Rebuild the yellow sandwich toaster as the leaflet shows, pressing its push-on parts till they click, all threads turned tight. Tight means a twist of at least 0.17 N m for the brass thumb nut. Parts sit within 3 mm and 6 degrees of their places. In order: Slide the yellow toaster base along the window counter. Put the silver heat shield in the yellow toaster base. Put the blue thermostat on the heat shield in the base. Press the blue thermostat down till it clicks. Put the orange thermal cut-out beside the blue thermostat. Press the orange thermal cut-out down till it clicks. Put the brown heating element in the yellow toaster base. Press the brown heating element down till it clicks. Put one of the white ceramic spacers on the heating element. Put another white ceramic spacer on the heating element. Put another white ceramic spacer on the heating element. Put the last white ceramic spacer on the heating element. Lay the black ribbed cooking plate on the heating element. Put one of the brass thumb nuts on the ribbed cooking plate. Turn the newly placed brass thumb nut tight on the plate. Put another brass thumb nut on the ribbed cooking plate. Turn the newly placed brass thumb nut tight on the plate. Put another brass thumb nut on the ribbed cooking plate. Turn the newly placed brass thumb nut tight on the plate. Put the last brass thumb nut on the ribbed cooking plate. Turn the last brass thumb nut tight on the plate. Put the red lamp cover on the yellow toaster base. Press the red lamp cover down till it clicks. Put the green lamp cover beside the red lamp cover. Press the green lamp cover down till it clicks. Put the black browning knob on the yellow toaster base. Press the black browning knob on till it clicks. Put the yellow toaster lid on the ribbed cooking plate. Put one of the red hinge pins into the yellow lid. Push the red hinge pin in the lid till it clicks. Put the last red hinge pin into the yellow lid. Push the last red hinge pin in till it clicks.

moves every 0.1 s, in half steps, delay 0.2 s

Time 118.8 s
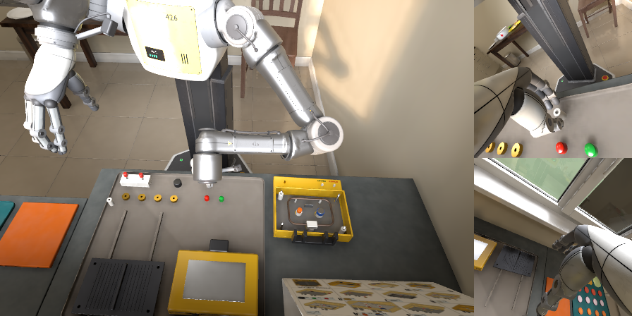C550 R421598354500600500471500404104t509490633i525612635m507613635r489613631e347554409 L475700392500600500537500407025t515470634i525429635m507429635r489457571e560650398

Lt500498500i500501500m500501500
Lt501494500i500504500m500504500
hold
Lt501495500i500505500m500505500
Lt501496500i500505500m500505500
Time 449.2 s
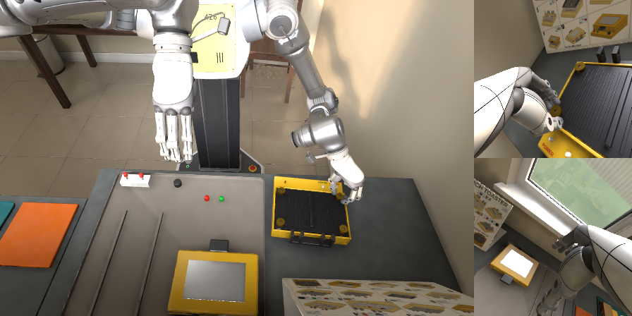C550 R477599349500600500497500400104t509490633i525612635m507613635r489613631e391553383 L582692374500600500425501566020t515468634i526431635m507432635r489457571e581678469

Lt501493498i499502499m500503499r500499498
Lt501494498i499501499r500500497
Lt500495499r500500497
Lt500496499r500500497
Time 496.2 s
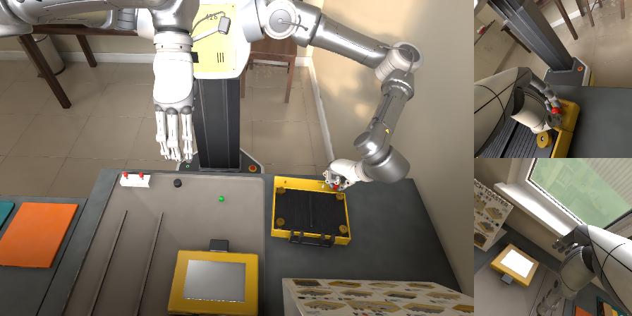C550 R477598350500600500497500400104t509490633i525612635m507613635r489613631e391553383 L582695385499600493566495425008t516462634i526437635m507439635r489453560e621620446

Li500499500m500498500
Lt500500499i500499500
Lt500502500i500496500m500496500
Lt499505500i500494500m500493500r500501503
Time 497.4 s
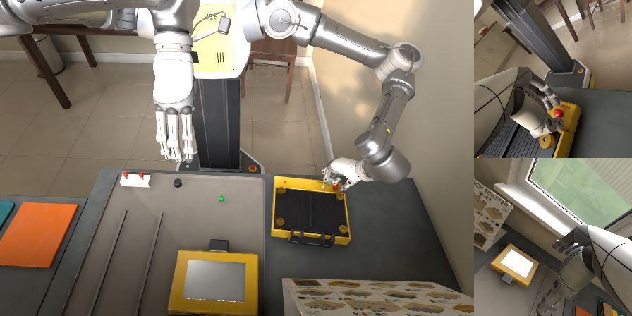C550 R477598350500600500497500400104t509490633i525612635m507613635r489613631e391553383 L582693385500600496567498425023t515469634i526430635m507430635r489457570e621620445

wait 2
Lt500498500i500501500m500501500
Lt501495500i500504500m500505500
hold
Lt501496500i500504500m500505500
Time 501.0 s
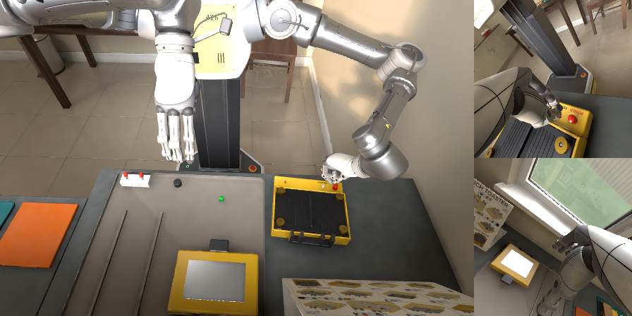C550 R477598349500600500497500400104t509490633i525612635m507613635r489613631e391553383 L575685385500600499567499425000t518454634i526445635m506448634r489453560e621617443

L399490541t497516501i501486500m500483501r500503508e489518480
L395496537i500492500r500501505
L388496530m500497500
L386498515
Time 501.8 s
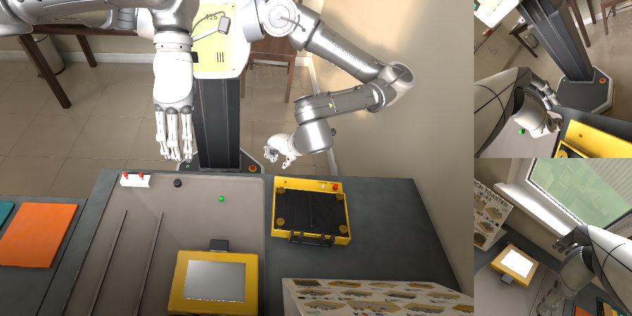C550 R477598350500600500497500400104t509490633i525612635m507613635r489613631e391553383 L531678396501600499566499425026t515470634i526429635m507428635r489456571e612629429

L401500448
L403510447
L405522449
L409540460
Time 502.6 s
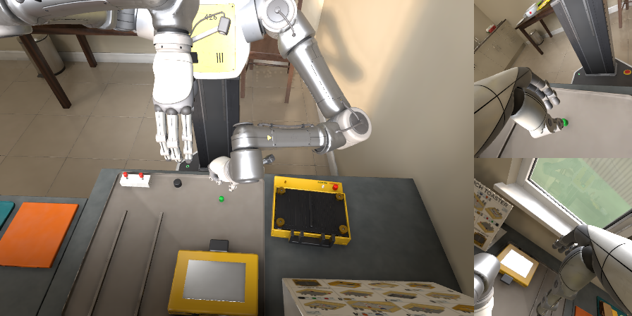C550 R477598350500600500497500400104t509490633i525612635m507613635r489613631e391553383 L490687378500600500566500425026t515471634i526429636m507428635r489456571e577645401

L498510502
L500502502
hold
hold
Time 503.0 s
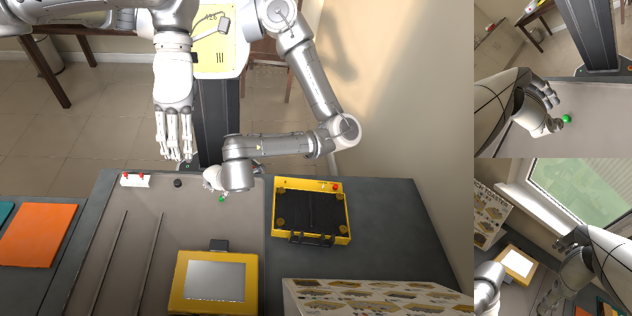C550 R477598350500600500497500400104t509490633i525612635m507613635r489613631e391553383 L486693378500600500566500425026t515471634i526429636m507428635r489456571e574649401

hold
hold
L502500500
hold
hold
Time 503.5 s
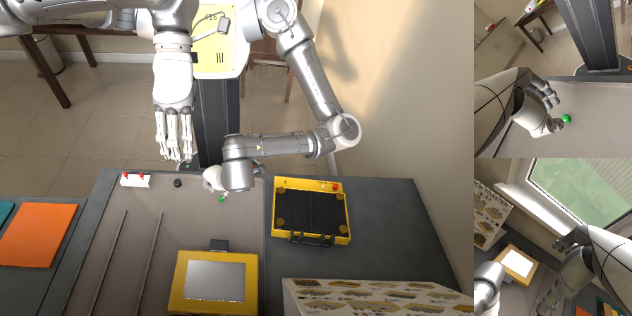C550 R477598350500600500497500400104t509490633i525612635m507613635r489613631e391553383 L486694378500600499567500425026t515471634i526429636m507428635r489456571e574649401

hold
L500518502500502498500
L502538502
L502546502
L500538500
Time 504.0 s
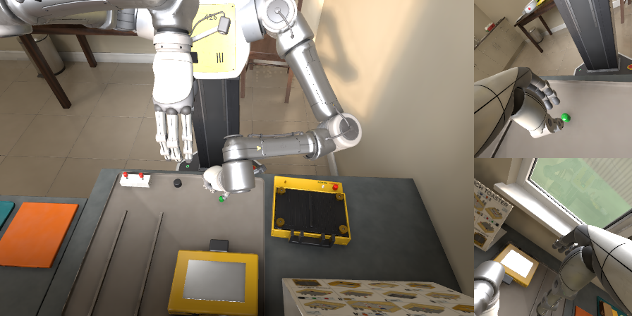C550 R477598350500600500497500400104t509490633i525612635m507613635r489613631e391553383 L487695377500600499566499425026t515471634i526429636m507428635r489456571e574650401

L500522502500500500500
hold
hold
Lt500497500i500502500m500502500
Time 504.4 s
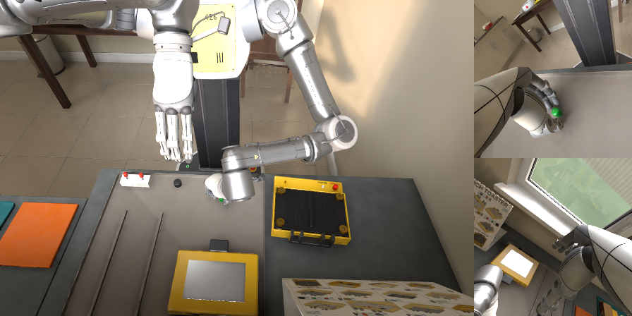C550 R477598350500600500497500400104t509490633i525612635m507613635r489613631e391553383 L487704377501600500566500425026t515471634i526429636m507428635r489456571e573653403

Lt501494500i500505500m500505500
Li500505500m500505500
Lt501495500i500506500m500505500
Lt501496500i500506500m500505500
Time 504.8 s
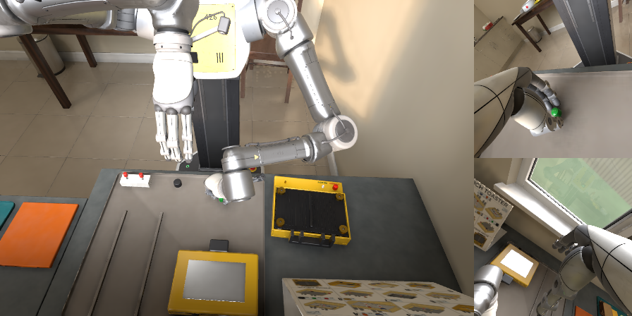C550 R477598350500600500497500400104t509490633i525612635m507613635r489613631e391553383 L487704377501600500566500425019t516467634i526432636m507432635r489456571e573653403

Lt501496500i500506500m500505500
Lt500501500m500506500
Lt500496499i499502499m500501499
Lt501490497i499503498m500502498r500500498
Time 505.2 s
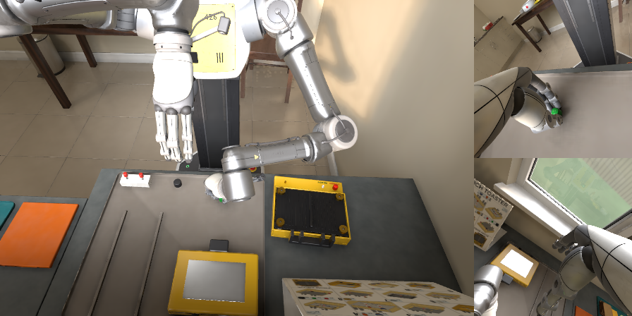C550 R477598350500600500497500400104t509490633i525612635m507613635r489613631e391553383 L487704377501600500566500425011t516464635i526438636m507437636r489456571e573653403

Lt502485495i499504498m500503497r500500497
L500496502t501487496r500500497
L498482502t501489497i499506498m500506498r500500497
L498466502t501490497r500500497
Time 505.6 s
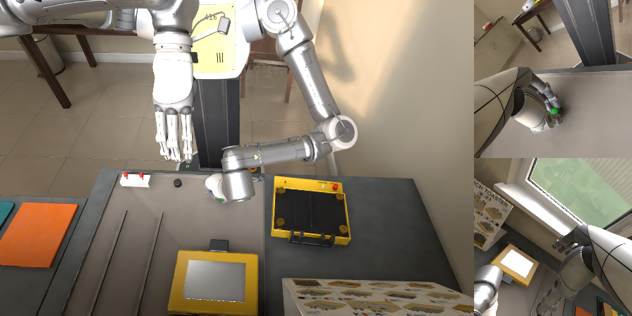C550 R477598350500600500497500400104t509490633i525612635m507613635r489613631e391553383 L487704377501600500566500425009t517462634i526437635m507436635r489456569e573653403

L500458502t501490497r500500497
L500460502t501489497r500499497
L500476500t501489497r500499497
Lt501489497r500499497
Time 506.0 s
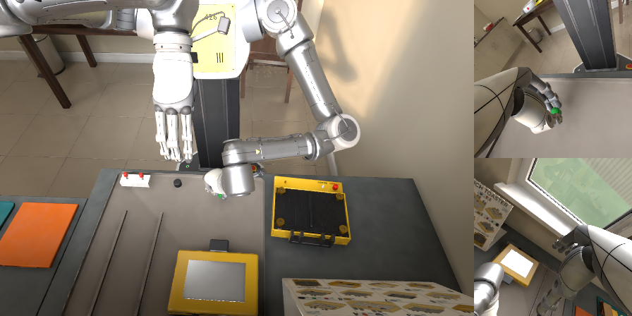C550 R477598350500600500497500400104t509490633i525612635m507613635r489613631e391553383 L487697377501600500566499425009t516462634i526438635m507437636r489456565e574650402

L500498502t501489496r500499497
Lt501489496
Lt501489496r500499499
Lt501490497r500499499
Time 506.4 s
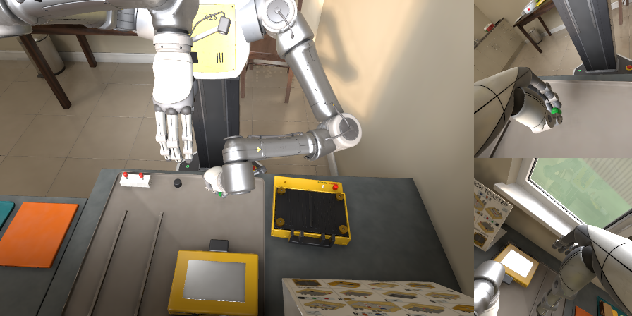C550 R477598350500600500497500400104t509490633i525612635m507613635r489613631e391553383 L487695377501600500566500425009t517462634i526438635m507437636r489455561e574649401

L502486502t501490497
L508466503t501490497
L527448508t501489497
L552436518t501489497
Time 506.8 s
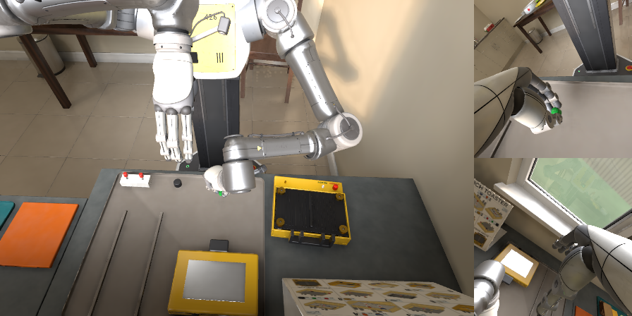C550 R477598350500600500497500400104t509490633i525612635m507613635r489613631e391553383 L487693377501600500566499425009t517462634i526438635m507437636r489454560e574649401

L574440531t501489497
L586454547t501489497
L590472558t501489497e581476563
L592488562t501489497
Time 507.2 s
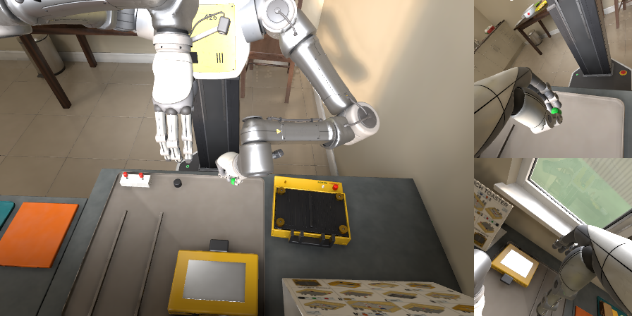C550 R477598350500600500497500400104t509490633i525612635m507613635r489613631e391553383 L500681382500600499566499425009t516462634i526438635m507437636r489454560e585642404

L594498559t501489497
L598500549t501489496m499506497
L602500534t501489496
L607500514t501489496
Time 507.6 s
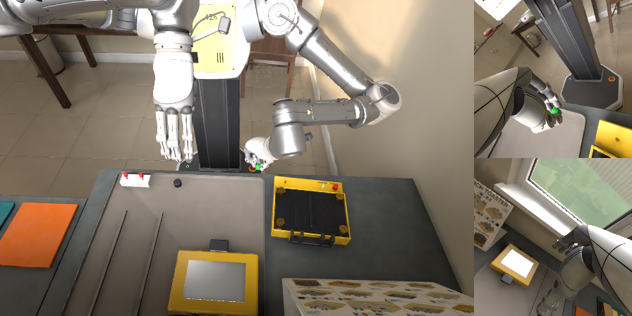C550 R477598350500600500497500400104t509490633i525612635m507613635r489613631e391553383 L523678395500600499566499425009t516462634i526438635m507437635r489454560e607633424

L608500492t501490497
L605500474t500490497
L601502461t500490497
L600506456t500490497
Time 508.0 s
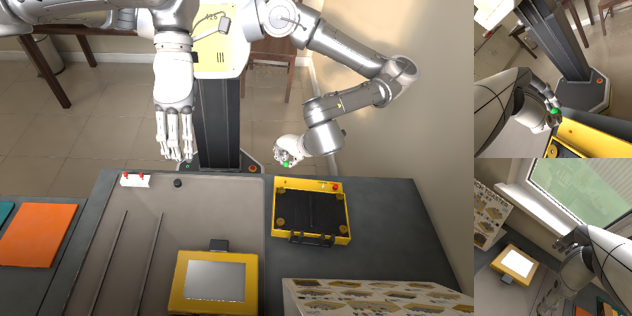C550 R477598350500600500497500400104t509490633i525612635m507613635r489613631e391553383 L543679395500600500566500425008t517462634i526438635m506437635r489454560e616624434

L596520464t500489497
L594536480t500489497
L574548493t500489497
L540554500t500489497
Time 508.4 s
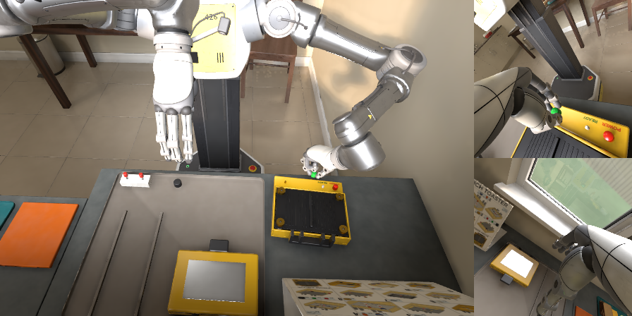C550 R477599350500600500497500400104t509490633i525612635m507613635r489613631e391553383 L564682387500600500566500425008t516462634i526438635m506437635r489454560e619618439

L512542502t500489497
L500520502t500489497
Lt500489497
L497498504t500489496
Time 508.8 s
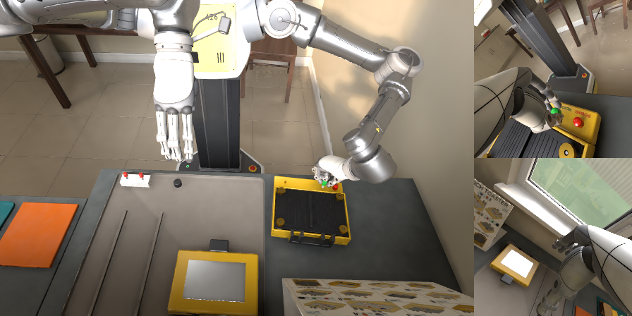C550 R477598350500600500497500400104t509490633i525612635m507613635r489613631e391553383 L572692386500600500566500425008t516462634i526438635m506437635r489454560e619621441

Lt500489496
Lt500489496
Lt500489497
Lt500489497
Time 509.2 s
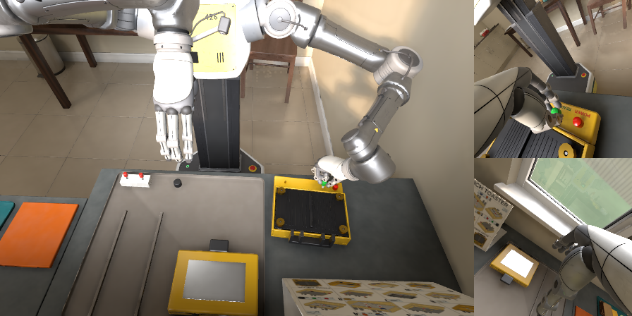C550 R477598350500600500497500400104t509490633i525612635m507613635r489613631e391553383 L572692386501600500566500425008t517462634i526438635m506437635r489454560e619621441

Lt500489497
Lt500489496
Lt500489496m500505498
Lt500489496
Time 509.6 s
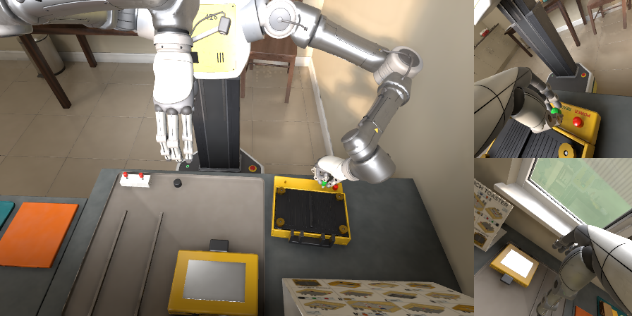C550 R477598350500600500497500400104t509490633i525612635m507613635r489613631e391553383 L572692386501600500566500425008t516462634i526438635m506437635r489454560e619621441

Lt499489497
L498500502t499489497
L498502502t499489497
L498504502t499489497
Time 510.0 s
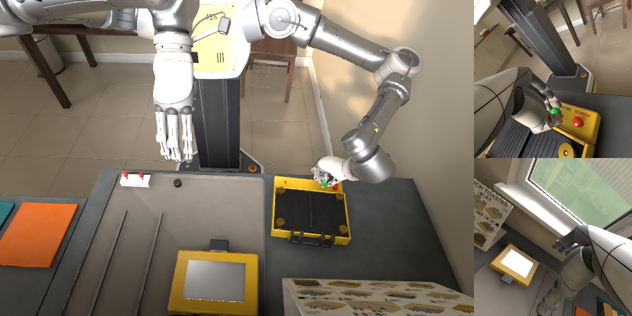C550 R477598350500600500497500400104t509490633i525612635m507613635r489613631e391553383 L572692386501600500566500425008t516462634i526438635m506437635r489454560e619621441

Lt499489496
L500502502t499489496
L500504502t499489496
L498504502t499489497
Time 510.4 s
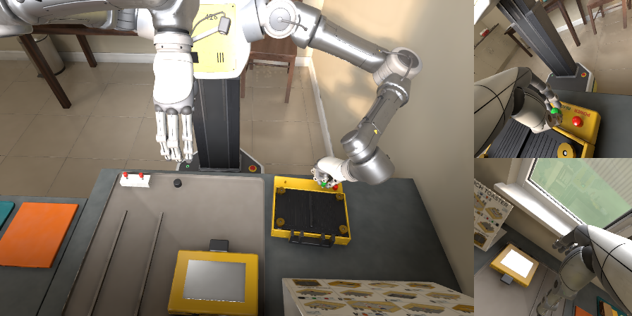C550 R477598350500600500497500400104t509490633i525612635m507613635r489613631e391553383 L572693386501600500566500425008t517462634i526438635m506437635r489454560e619622441

L498504502t499489497
Lt499489497
Lt499489496
Lt499489496
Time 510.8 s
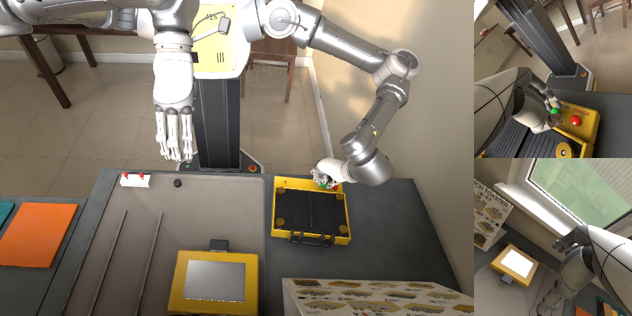C550 R477598350500600500497500400104t509490633i525612635m507613635r489613631e391553383 L572694386501600500566500425008t516462634i526438635m506437635r489454560e619623441

Lt499489496
Lt499488496i499506498
L498504502t499487496m500506497
L498508502t499490497i499505498m500505498
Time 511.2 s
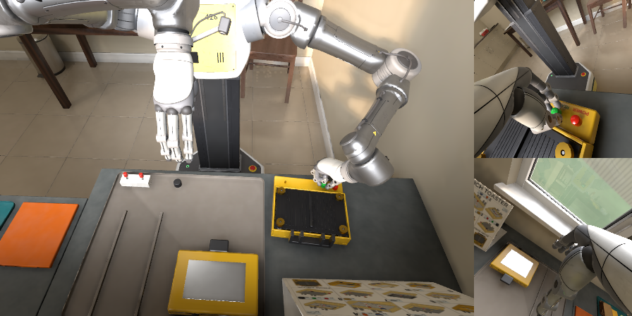C550 R477598350500600500497500400104t509490633i525612635m507613635r489613631e391553383 L572694386501600500566500425008t517462634i526438635m506437635r489454560e619623441

L498506502t500497499i499501499m500502499
Lt500501500i500499500m500499500
hold
Lt500501500i500499500m500499500
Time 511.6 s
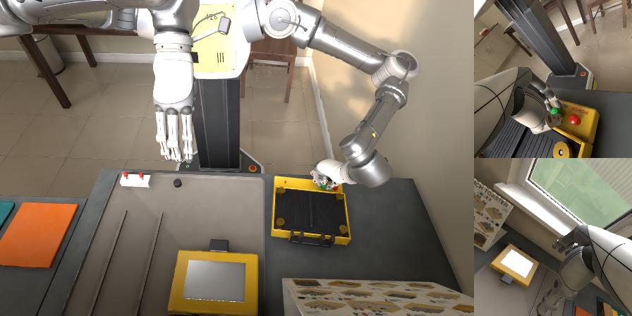C550 R477598350500600500497500400104t509490633i525612635m507613635r489613631e391553383 L572696386501600500566500425009t516463634i526438635m506437635r489454560e618624441

Li500499500m500499500
Lt500503500i500496500m500496500
Lt499505500i499493500m500494500r500501503
Lr500501506
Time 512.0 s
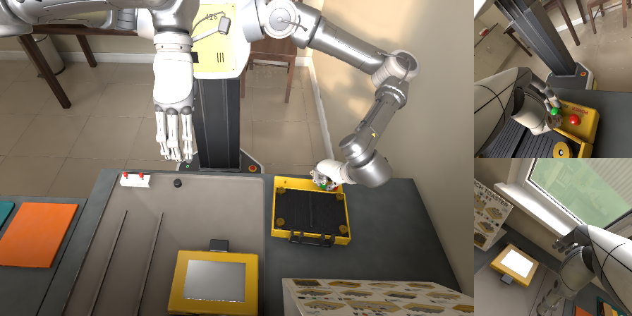C550 R477598350500600500497500400104t509490633i525612635m507613635r489613631e391553383 L572696386501600500566500425012t516464634i526436635m506435635r489454560e618624441

Lt500502500r500501507
L499496504r500501506
L497488504i500501500m501500500r500501505
L498480502i500501500r500501504
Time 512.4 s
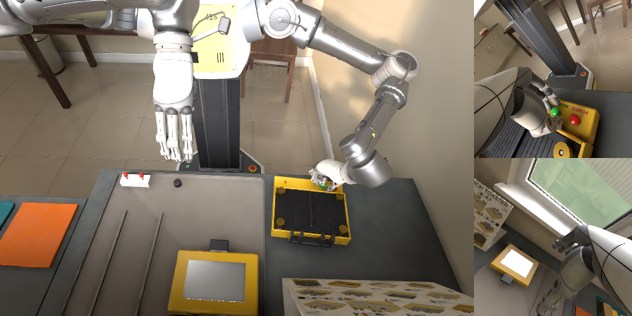C550 R477598350500600500497500400104t509490633i525612635m507613635r489613631e391553383 L572696386501600500566500425022t516468634i525430635m506430635r489455566e618624441

L498474502500500502500
L498476502
L497484504
hold
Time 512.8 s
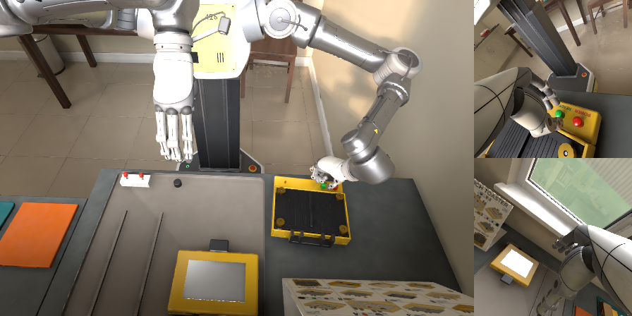C550 R477598350500600500497500400104t509490633i525612635m507613635r489613631e391553383 L572692386500600500566500425022t515468634i525430635m507430635r489456571e619622441

L498498502
Lt500499500i500501500m500501500
Lt501496500i500504500m500505500
hold
Lt501496500i500504500m500505500
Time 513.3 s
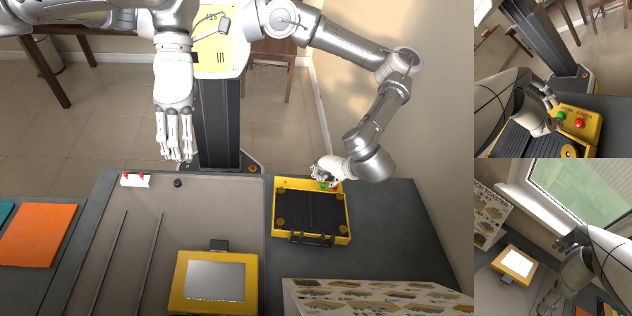C550 R477598350500600500497500400104t509490633i525612635m507613635r489613631e391553383 L572691386500600500566500425021t516468634i525431635m507430635r489456571e619621441

Lt500497500i500504500m500505500
Lt500497500i500504500m500505500
Lt500497500i500504500m500505500
Lt500497500i500504500m500505500
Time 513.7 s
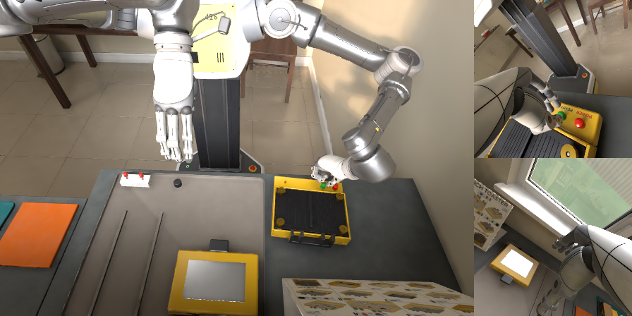C550 R477598350500600500497500400104t509490633i525612635m507613635r489613631e391553383 L572691386500600500566500425010t516463634i525436635m507437635r489456571e619621441

Lt500497500i500505500m500505500
Lt501497500i500505500m500504500
Lt501497500i500505500
Lt501497500i500503500
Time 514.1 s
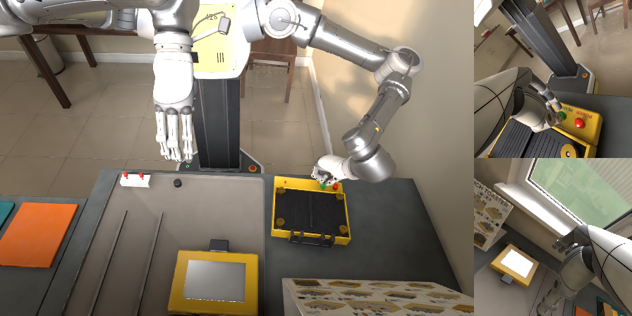C550 R477598350500600500497500400104t509490633i525612635m507613635r489613631e391553383 L572691386500600500566500425001t517460634i525442635m507443635r489456571e619621441

L498500502t501497501
L498510502t501496501
L500520502t500497499i499503499m499502499
L500526502t501495498m499503499r500500498
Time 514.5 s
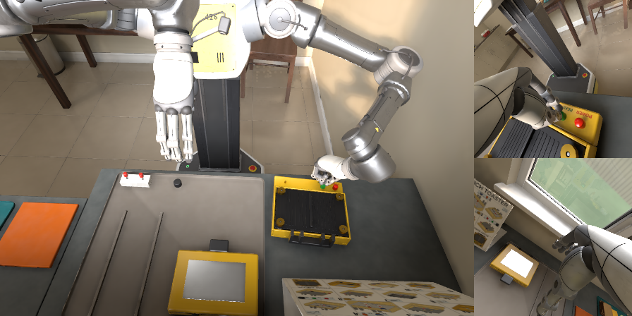C550 R477598350500600500497500400104t509490633i525612635m507613635r489613631e391553383 L572691386500600500566500425000t517457635i526445636m507445635r489456571e619621441

L499528504m500501500
L499526504t501487495i498509497m500506498r500500497
Lt501491497i499508498m500504499r500500497
Lt501493498i499506498m500504500r500500497
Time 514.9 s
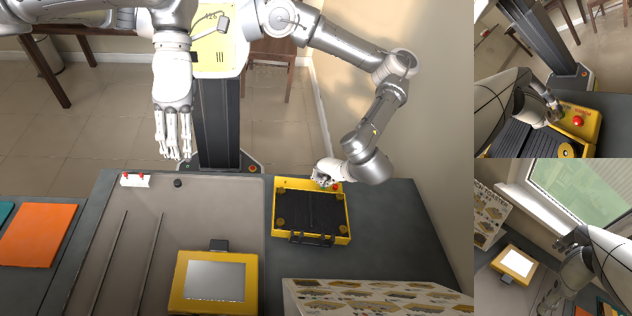C550 R476598350500600500497500400104t509490633i525612635m507613635r489613631e391553383 L572693386500600499566500425000t517456634i526445636m506448634r489456569e619623441

L501524504t501492497i498504498m500501499r500499497
Lt501492498i498505499m500503500
L501526504
L501530504
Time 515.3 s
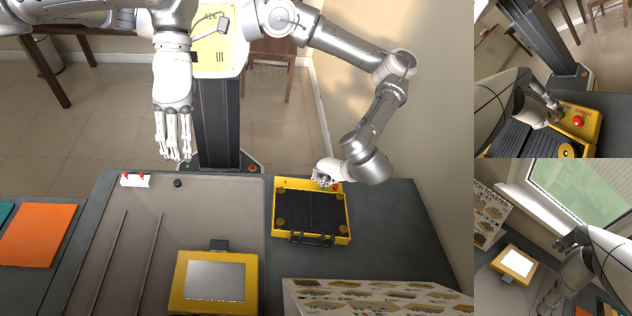C550 R477598350500600500497500400104t509490633i525612635m507613635r489613631e391553383 L572693386500600499566500425000t517456634i526447635m506449634r489455565e618623441

hold
hold
Lt501490497i498507498m500503498r500500499
Lt501489496
L501526504t501488496i497508497m500504498r500499498
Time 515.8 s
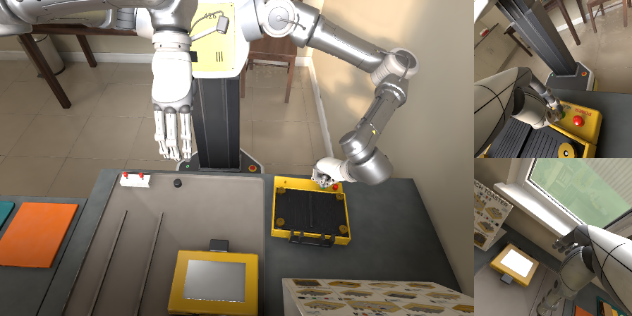C550 R476598350500600500497500400104t509490633i525612635m507613635r489613631e391553383 L571693386500600499566499425000t517456634i527446636m506449635r489455565e618623441

L499506506t501488496i497505497m499502498r500499498
L491480505502498500500t501487496i497508497m499505498r500499498
L465450503500494500500t501487496r500500498
L435426500500490500500t501489496i498507497m500504498
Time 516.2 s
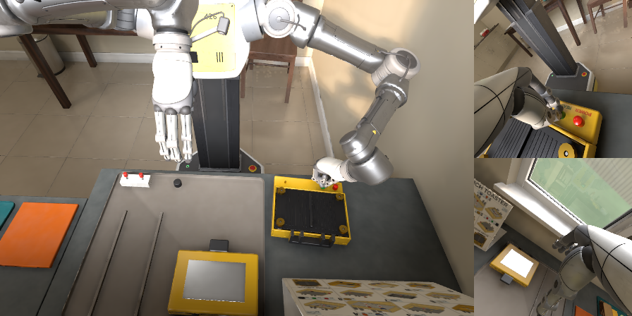C550 R477599349500600500497500400104t509490633i525612635m507613635r489613631e391554383 L571692386500600500566500425000t518455634i526446635m506449634r489454562e619622441

L412434493500486500500t500497498i499500500m501497500r500501501
L397454482500484502500t498510500i501488501m501483501r500501506
L393476474500484502500t497520500i501480501m501474502r500501506
L391490469500484502500t497520501i499479500m500478501r500501506
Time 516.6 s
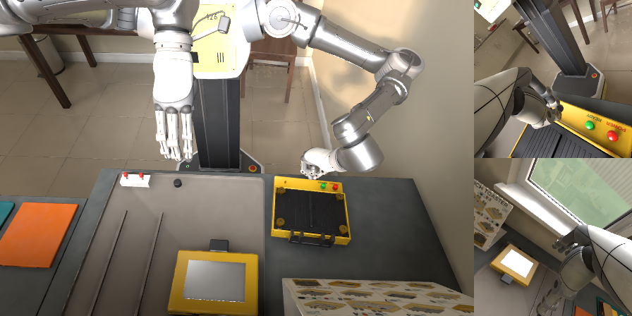C550 R477598350500600500497500400104t509490633i525612635m507613635r489613631e391553383 L557680385501600500572499431000t518455634i526445636m507447634r489455562e618620438

L389496469500482502500i499485499r500501505
L387498475500482500500
L386498481500482500500
L385498487500482502500
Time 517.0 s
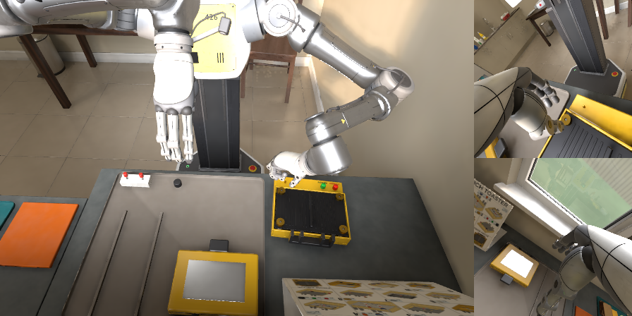C550 R477598349500600500497500400104t509490633i525612635m507613635r489613631e391553383 L534678378500600500580500440036t514475634i526424636m507423636r489456570e610628426

L384500494498482502500
L385500501498482502500
L385498509498482502500
L386498517498482502500
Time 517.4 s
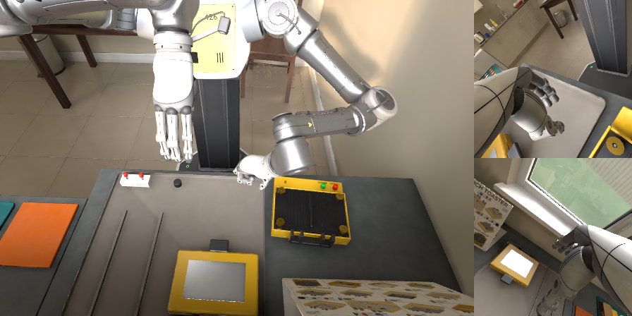C550 R477598350500600500497500400104t509490633i525612635m507613635r489613631e391553383 L510678376501600500587500451038t514476634i526422635m507422636r489456571e599637414

L385498525498480502500
L388500534500480502500
L390500542500482502500
L394502547498482502500
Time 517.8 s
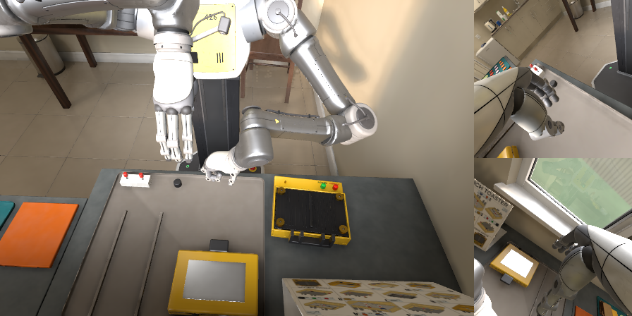C550 R477598350500600500497500400104t509490633i525612635m507613635r489613631e391553383 L486678380501600500593500464038t514476634i526422635m507422636r489456571e585645406

L395510549498482502500
L398522545500482502500e413558503
L404540536500484500500
L415556526498486500500
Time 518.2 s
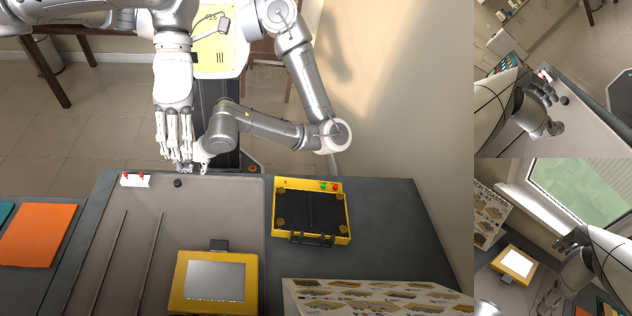C550 R477598350500600500497500400104t509490633i525612635m507613635r489613631e391553383 L461681390500600500597500478038t514476634i526422635m507422636r489456571e564657403

L441562513498490502500
L471556508498494502500
L490532502
L498512502
